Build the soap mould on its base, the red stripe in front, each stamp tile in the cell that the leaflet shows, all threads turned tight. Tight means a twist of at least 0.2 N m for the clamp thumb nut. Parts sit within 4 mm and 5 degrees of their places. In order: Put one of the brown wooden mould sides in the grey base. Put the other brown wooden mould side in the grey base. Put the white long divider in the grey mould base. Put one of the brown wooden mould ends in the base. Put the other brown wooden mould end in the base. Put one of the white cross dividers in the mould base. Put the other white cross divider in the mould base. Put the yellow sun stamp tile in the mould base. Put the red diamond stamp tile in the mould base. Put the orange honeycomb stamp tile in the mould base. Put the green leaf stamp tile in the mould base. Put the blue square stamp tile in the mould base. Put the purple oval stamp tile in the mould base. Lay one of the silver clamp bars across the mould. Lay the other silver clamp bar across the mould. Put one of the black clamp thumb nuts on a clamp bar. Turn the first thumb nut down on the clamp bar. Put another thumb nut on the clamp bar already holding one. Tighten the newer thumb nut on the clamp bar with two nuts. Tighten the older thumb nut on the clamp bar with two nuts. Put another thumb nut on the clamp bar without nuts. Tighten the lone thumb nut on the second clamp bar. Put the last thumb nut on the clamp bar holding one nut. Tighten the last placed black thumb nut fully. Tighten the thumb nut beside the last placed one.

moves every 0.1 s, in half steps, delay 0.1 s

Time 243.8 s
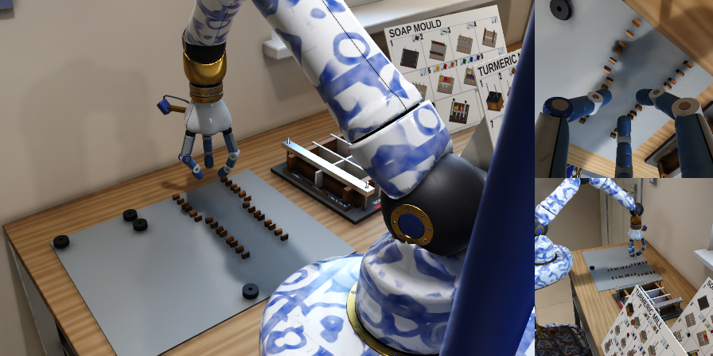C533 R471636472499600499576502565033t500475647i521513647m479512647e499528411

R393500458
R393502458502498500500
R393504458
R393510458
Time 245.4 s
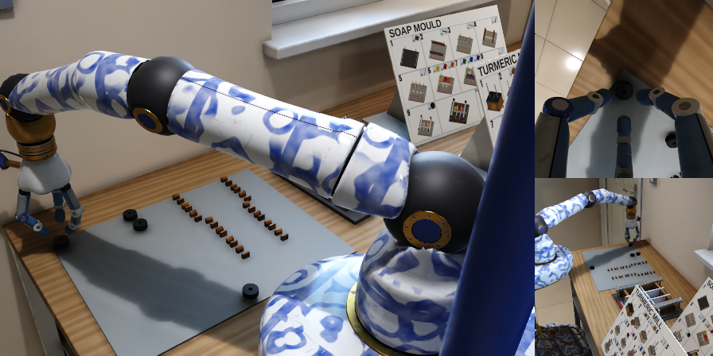C533 R406650447500600499575500566033t500475647i521513647m479513647e471567403

R500500500
R500502500
R500512500
R498522500
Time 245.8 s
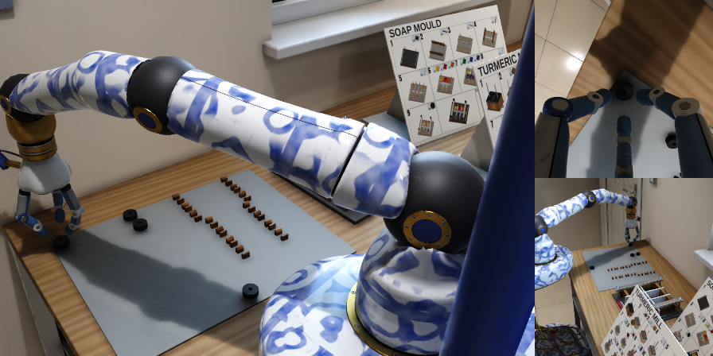C533 R406650447500600499575501566033t500475647i521513647m479513647e471567403

R498528500
R500528502
R500526502
R500524500
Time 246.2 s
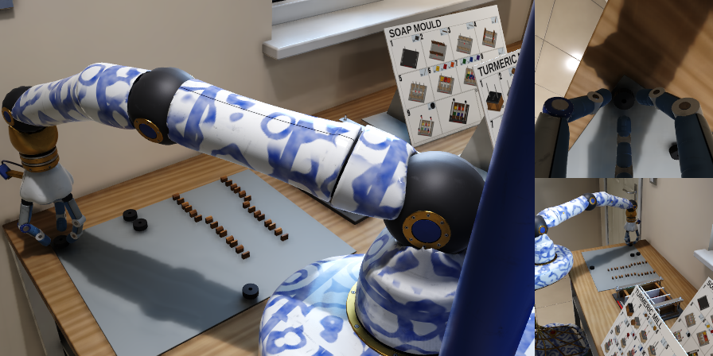C533 R405656447500600499575501566033t500475647i521513647m479513647e470571403

R500518500
hold
hold
R500500500t500504500i497498500m503498500
Rt500506500i496497500m504497500
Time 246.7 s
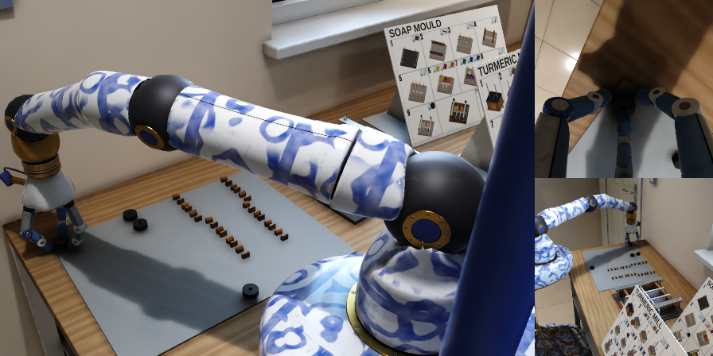C533 R405659447500600499575501566033t500475647i521513647m479513647e470573404

Rt500506500i496497500m505497500
Rt500505500i495497500m505497500
Rt500504498i495497498m505497498
Rt500508496i490494495m510494495
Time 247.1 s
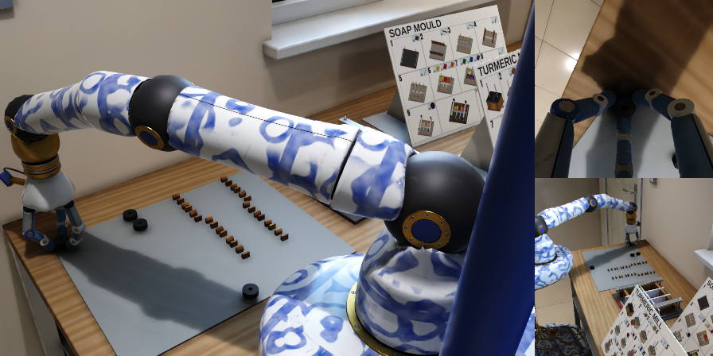C533 R405659447500600499575501566024t500481647i518510647m483510647e470573404

Rt500512494i485491491m515491491
hold
Rt500512494m515491491
Ri485492492
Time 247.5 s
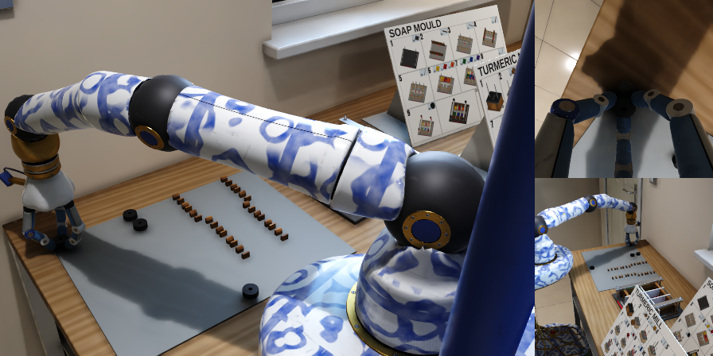C533 R405659447500600499575501566020t500482646i516509646m484509646e470573404

Rm515492492
R500496500
R500484500
R502466500
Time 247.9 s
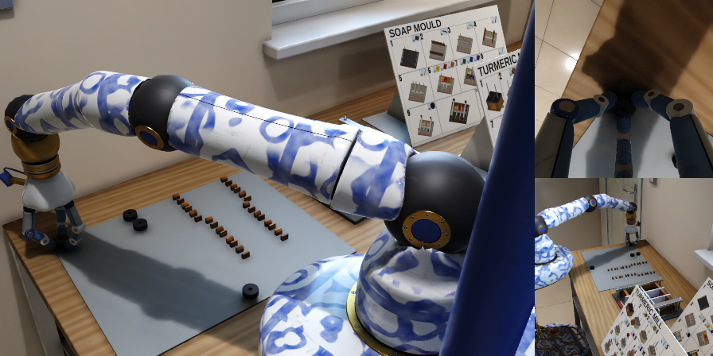C533 R405659447500600499575501566020t500482646i516509646m484509646e470573404

R502442500
R504426502500496500500
R513418509500486500500
R528422517500470498500
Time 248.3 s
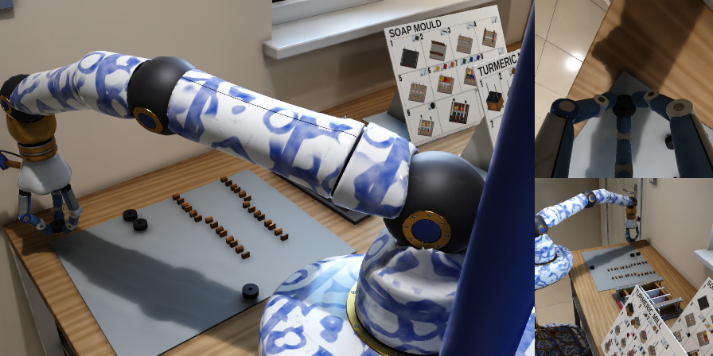C533 R406648447499600499575501566020t500482646i516509646m484509646e471566403

R550436533500444498500
R571456547500422500500
R586478556500408500500
R592492559500400500500
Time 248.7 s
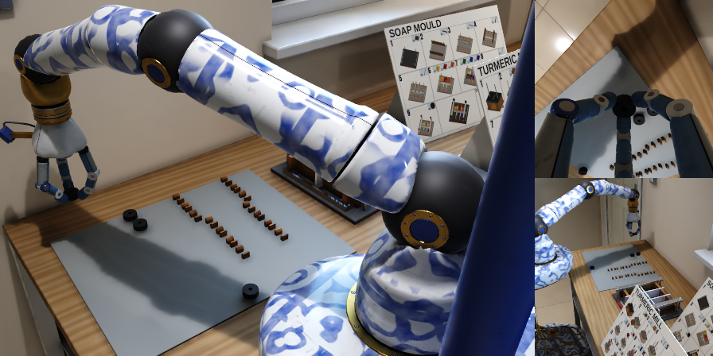C533 R415635453500600500545500589020t500482646i516509646m484509646e477551404

R592498561500398500500
R592498561500398500500
R592500559500398498500
R590500559500398498500
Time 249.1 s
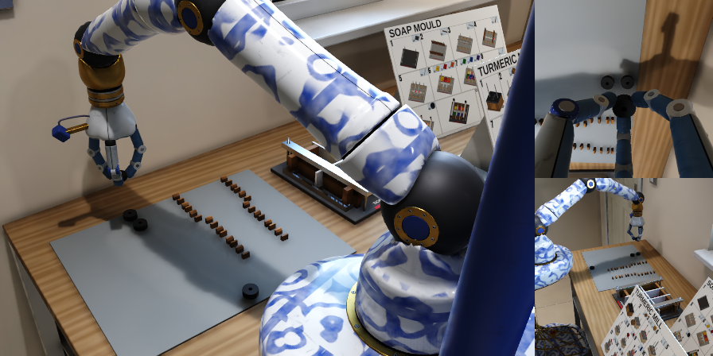C533 R432634464499600500484500599020t500482646i516509646m484509646e488541412

R590500559500398500500
R592498561500398500500
R592500561500398500500
R590500559500400500500
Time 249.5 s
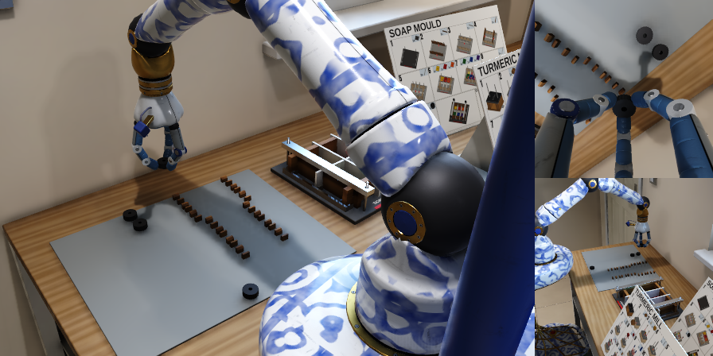C533 R451634477500600500421500561020t500482646i516509646m484509646e501536422

R592500559500400500500
R592498561500398498500
R592498561500398498500
R590500559500400500500
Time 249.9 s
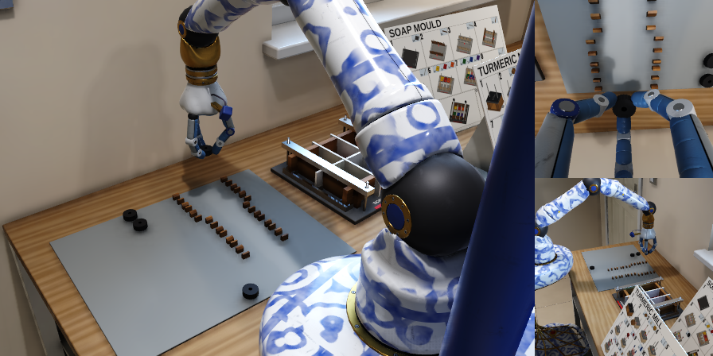C533 R473634491500600500401500483020t500482646i516509646m484509646e514536431

R592500559500400502500
R592500561502398500500i486491492
R592500561502398500500
R588500558500400500500
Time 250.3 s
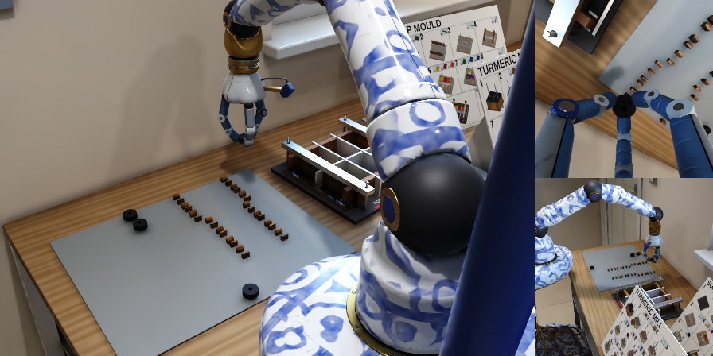C533 R493634504500600500438500422020t500482646i516509646m484509646e529539439

R582500554500410500500
R571500545502422500500
R552500533502442500500
R534500523502460500500
